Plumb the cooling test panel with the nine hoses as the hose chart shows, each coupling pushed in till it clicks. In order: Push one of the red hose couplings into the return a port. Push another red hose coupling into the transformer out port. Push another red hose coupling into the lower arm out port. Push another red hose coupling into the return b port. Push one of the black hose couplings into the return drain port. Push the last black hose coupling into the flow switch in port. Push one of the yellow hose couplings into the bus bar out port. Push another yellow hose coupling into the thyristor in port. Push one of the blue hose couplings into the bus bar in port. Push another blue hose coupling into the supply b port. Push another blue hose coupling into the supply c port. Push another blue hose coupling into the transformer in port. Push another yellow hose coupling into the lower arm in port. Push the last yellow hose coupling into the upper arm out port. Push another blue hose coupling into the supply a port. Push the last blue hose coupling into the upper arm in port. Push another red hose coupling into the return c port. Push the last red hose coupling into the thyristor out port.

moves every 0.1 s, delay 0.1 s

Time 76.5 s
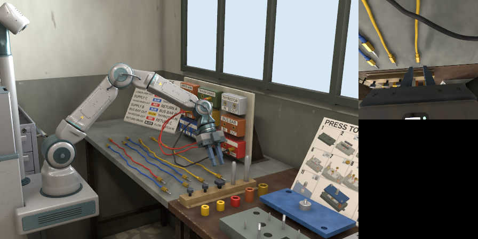C515 R540640603527585455585500552026e442557631

hold
R500502500
R501510498
R503519497500501500500
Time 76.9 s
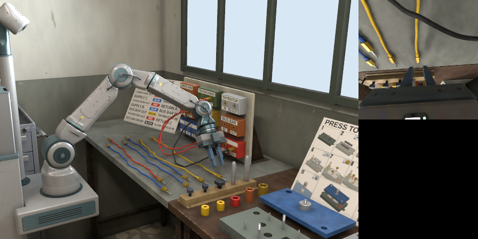C515 R540640603528585455585500553026e442557631

R503522497
R502518499
R500515499
R500513500
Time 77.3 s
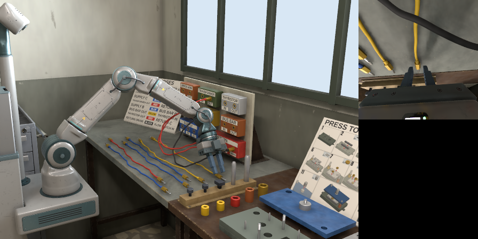C515 R541648602527585455586500552026e446560633

R500508500
hold
hold
R500501500500500500474
